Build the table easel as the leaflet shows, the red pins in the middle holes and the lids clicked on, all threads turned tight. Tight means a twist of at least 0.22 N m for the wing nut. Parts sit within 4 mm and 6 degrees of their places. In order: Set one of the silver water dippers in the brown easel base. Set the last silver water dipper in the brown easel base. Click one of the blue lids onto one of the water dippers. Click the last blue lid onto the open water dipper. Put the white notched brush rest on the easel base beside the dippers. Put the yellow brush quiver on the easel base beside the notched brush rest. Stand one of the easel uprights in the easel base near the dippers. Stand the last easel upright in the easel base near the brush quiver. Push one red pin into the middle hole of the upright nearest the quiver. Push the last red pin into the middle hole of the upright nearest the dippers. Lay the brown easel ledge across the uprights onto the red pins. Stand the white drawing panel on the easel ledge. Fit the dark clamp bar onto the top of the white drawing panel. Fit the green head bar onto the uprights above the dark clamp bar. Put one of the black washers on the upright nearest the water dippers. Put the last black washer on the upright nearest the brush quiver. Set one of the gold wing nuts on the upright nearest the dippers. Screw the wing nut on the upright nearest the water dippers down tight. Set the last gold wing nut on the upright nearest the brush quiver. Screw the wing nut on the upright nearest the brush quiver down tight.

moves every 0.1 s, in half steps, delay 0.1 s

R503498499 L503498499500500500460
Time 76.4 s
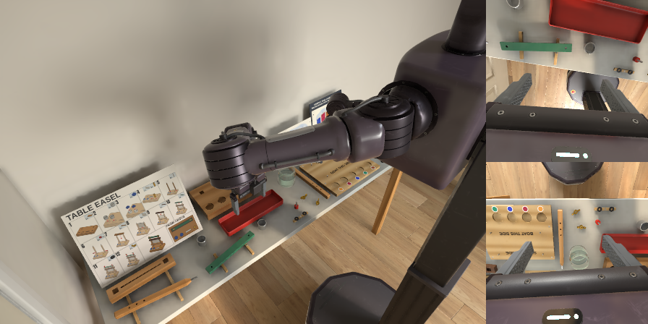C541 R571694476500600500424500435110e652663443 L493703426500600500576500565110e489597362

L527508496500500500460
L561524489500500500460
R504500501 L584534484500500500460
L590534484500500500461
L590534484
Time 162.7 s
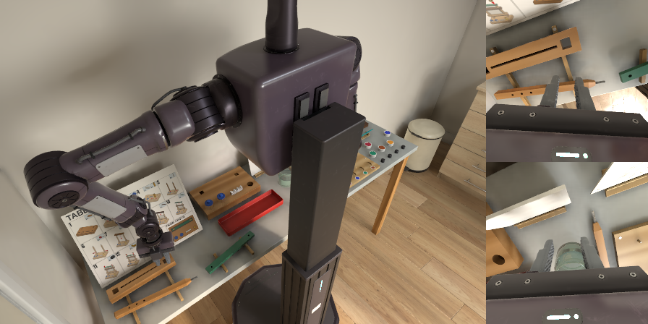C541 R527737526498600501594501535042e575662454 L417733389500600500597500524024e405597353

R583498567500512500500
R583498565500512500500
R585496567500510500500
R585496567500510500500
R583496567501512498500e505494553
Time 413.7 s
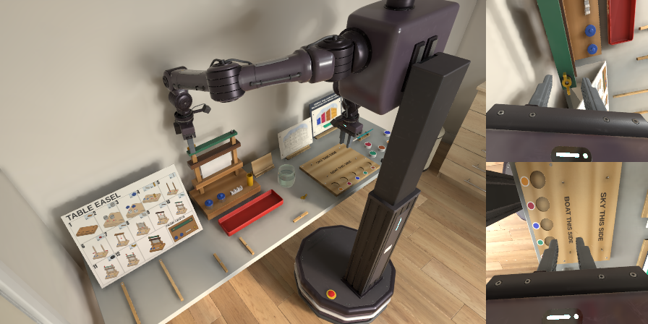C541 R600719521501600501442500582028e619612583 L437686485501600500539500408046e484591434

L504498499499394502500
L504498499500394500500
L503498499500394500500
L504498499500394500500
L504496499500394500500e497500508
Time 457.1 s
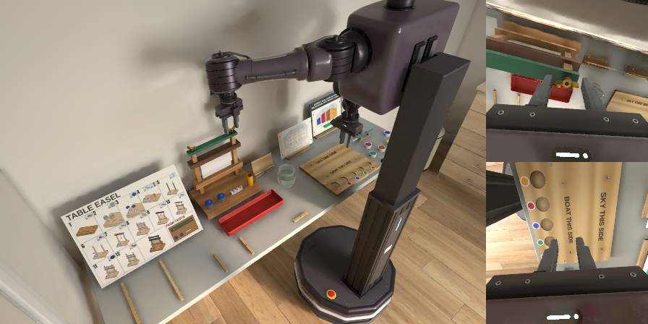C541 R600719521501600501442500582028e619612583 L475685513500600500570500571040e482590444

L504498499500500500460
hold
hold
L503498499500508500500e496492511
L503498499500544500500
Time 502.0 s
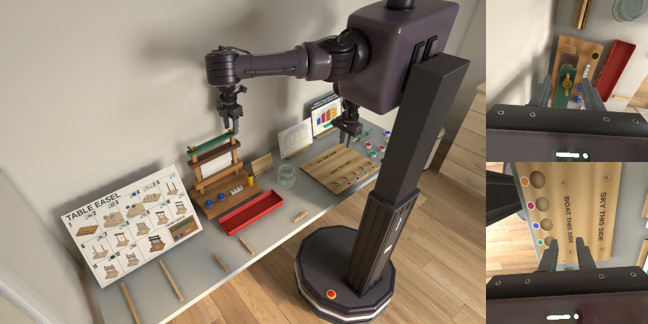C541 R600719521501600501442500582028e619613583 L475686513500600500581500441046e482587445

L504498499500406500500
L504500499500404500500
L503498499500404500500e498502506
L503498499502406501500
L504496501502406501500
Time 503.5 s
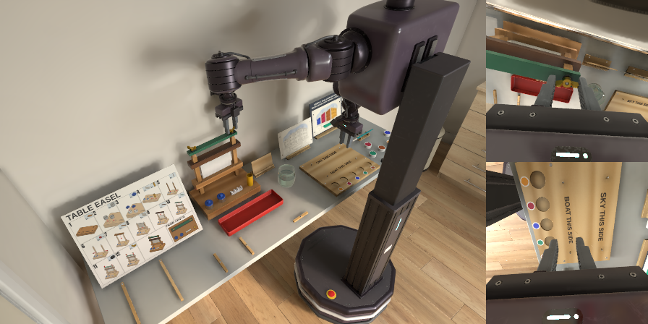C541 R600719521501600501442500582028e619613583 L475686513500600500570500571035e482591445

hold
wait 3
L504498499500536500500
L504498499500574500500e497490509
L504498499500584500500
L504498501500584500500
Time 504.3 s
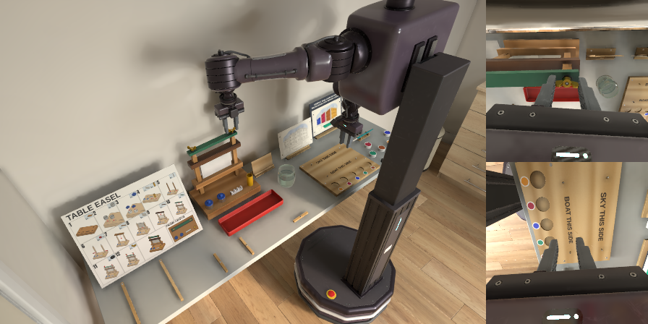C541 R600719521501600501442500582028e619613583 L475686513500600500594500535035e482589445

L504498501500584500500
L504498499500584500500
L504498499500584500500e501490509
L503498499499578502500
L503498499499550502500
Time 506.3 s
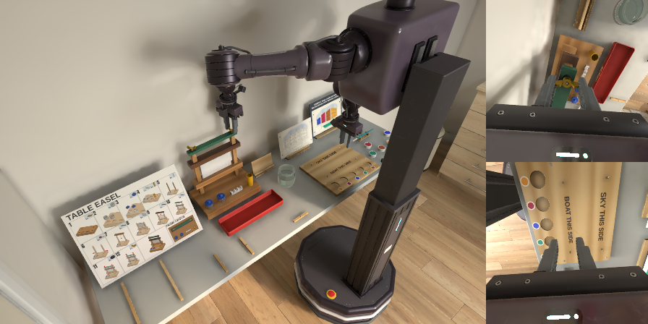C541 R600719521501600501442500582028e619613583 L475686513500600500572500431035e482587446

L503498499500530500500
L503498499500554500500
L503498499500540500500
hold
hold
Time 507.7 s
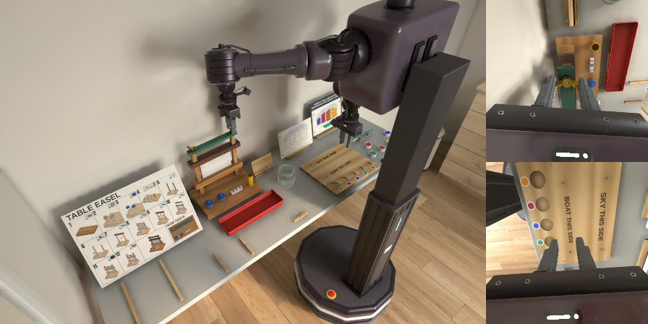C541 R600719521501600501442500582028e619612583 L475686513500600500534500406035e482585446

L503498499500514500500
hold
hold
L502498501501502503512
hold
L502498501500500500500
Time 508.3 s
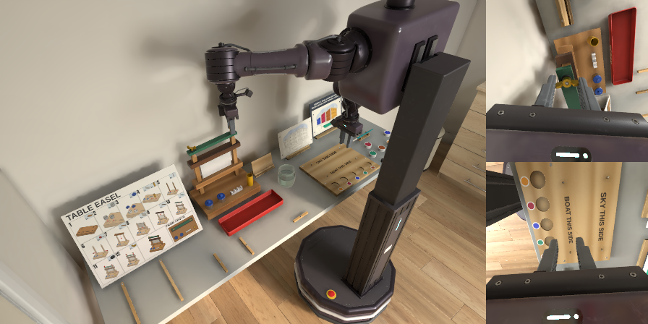C541 R600719521501600501442500582028e619612583 L475686513500600500528500404034e482585446

hold
hold
hold
L505498498500492500500
L505498498500476500500
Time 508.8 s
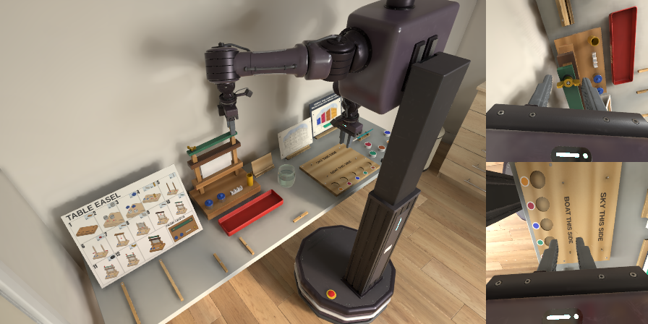C541 R600719521501600501442500582028e619612583 L475686513500600500528500404046e482585447

L503498499502452501500
L502498501502426501500
L503498499500410500500
Re499498502 L503498499500404500500e500504506
L504498499500404500500
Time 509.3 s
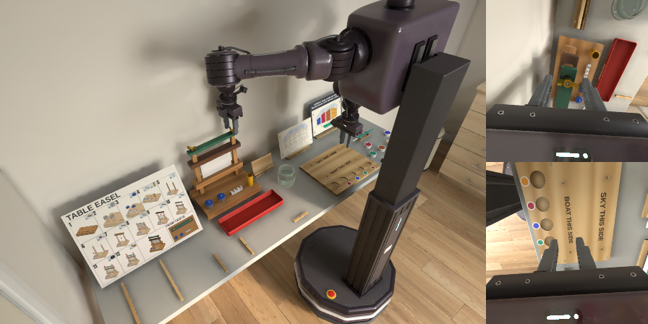C541 R600719521501600501442500582028e619612583 L475686513500600500579500439046e482587445

L504498499500404500500
L503498499500416500460
L503498499500438500460
L503498499500464500460
L504498499500486500500
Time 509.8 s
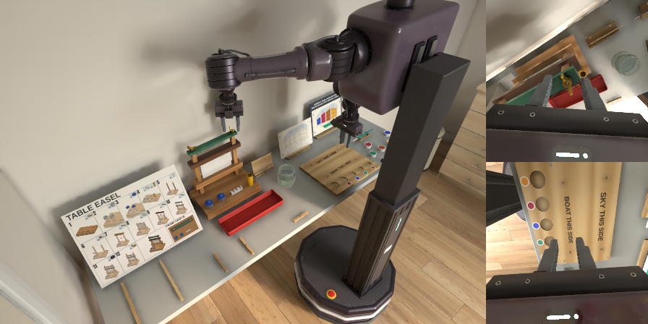C541 R600719521501600501442500582028e619612583 L475686513500600500600500509046e482589445

L504498499500512500500
L504498499500544500463e497492508
L503498499499548502500
L504498501499526502500
hold
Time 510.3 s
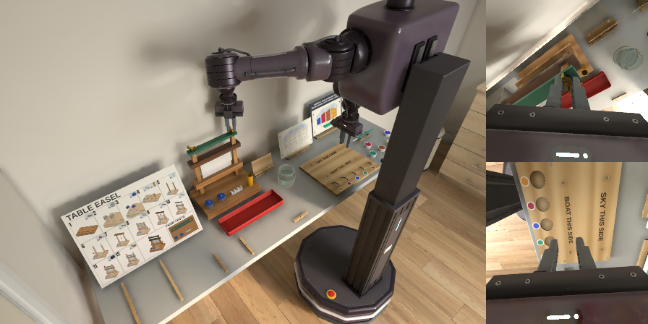C541 R600719521501600501442500582028e619613583 L475686513500600500599500488014e482588446

hold
hold
hold
L503498499502532501500
L503498499500556500500
L503498499500542500500
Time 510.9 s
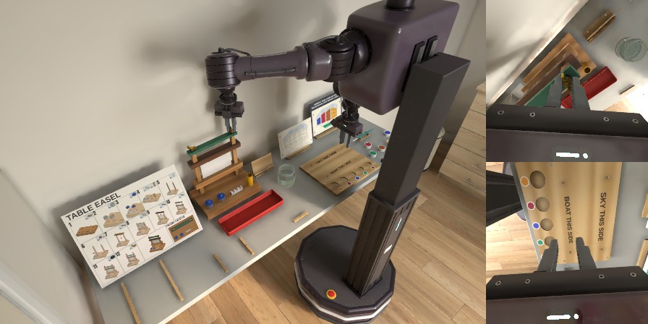C541 R600719521501600501442500582028e619612583 L475686513500600500595500468013e482588445

L503498499499518502500
hold
hold
L504498501500506500516
hold
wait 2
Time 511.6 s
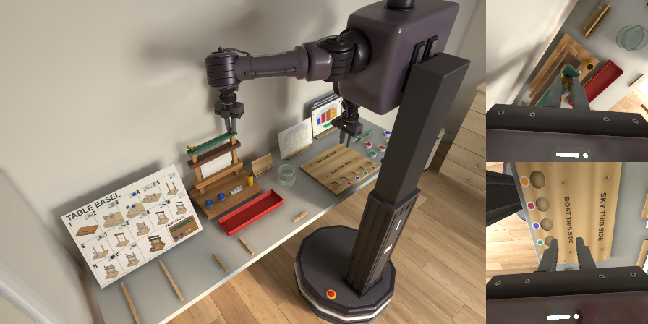C541 R600719521501600501442500582028e619612583 L475686513500600500593500462014e482588446

L503498499
hold
L502486494
L501466492
L499454489
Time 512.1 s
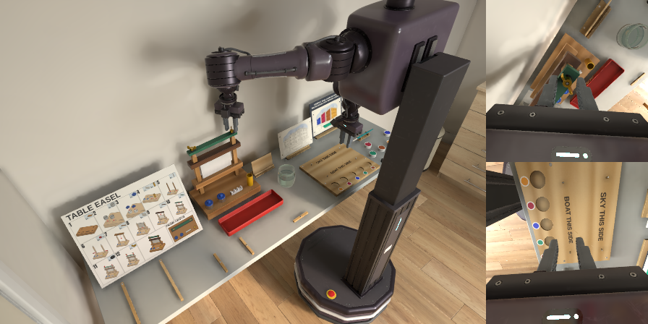C541 R600719521501600501442500582028e619613583 L475684513500600500592500460029e482587444

L499452489
L501462490
hold
L503496499
hold
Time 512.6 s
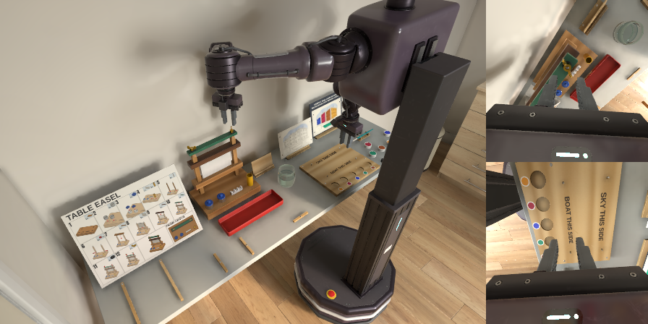C541 R600719521501600501442500582028e619613583 L474676511500600500592500460029e483585441

hold
L525498471
L545498442
L552498429
L552498429500500500540
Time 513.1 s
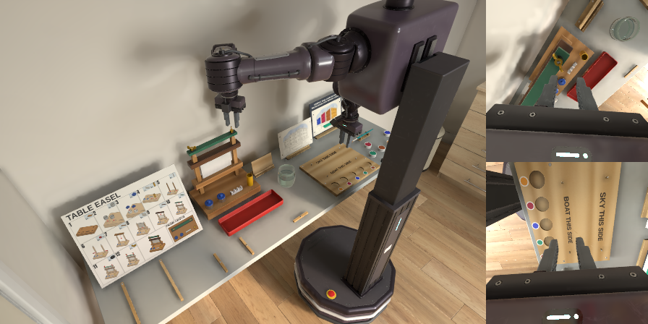C541 R600719521501600501442500582028e619613583 L480676503500600500592500460029e485587430

L551498433
L548498440500500500500
L531500464
hold
hold
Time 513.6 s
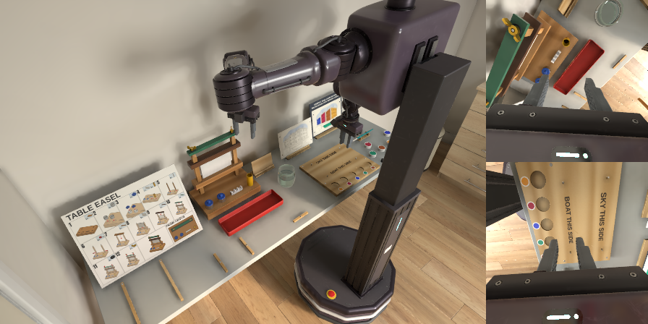C541 R600719521501600501442500582028e619612583 L491676488500600500592500460069e490589418

L502498501
hold
hold
hold
hold
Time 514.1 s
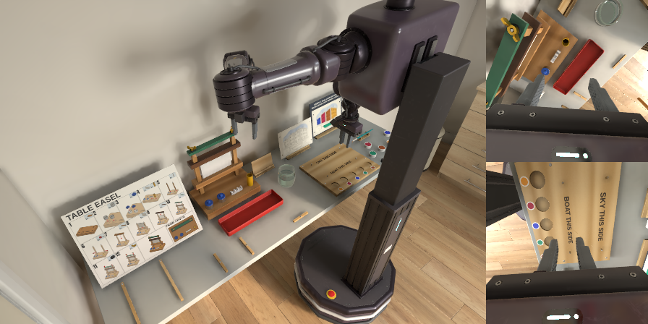C541 R600719521501600501442500582028e619612583 L490676488500600500592500460069e490589418

hold
hold
hold
hold
hold
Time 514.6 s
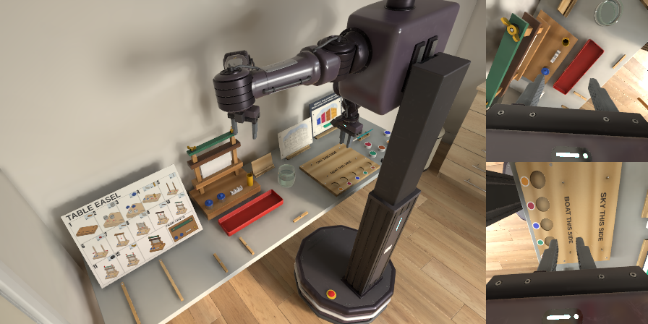C541 R600719521501600501442500582028e619612583 L490676488500600500592500460069e490589418

hold
hold
hold
hold
hold
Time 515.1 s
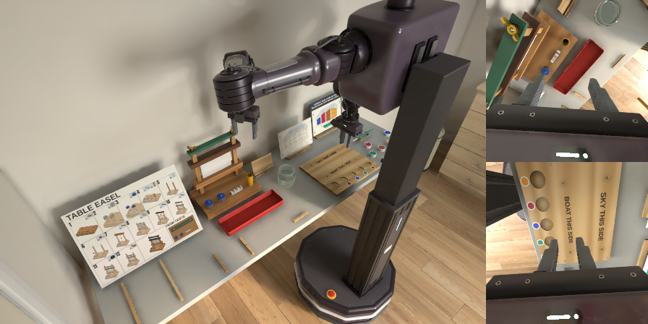C541 R600719521501600501442500582028e619612583 L490676488500600500592500460069e490589418

hold
hold
hold
hold
hold
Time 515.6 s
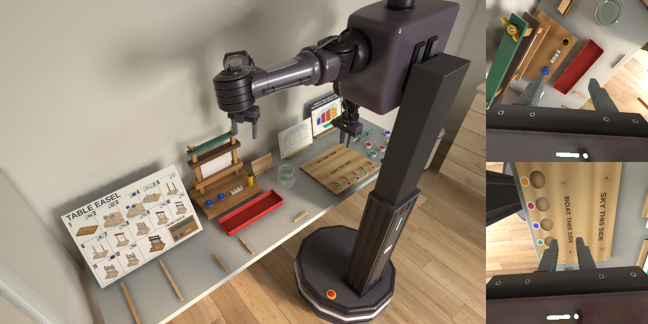C541 R600719521501600501442500582028e619612583 L490676488500600500592500460069e490589418

done
